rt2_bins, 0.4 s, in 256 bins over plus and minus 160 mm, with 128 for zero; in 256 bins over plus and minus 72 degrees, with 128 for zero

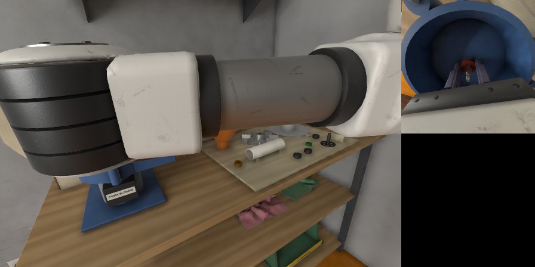R 718 349 136, 0 0 -100, 72 -70 0, 32. Base. Camera 186 326 362, 84 -40 -36, -46 -88 -9

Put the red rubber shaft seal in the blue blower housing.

0 128 128 124 128 128 128 150 128 128 128
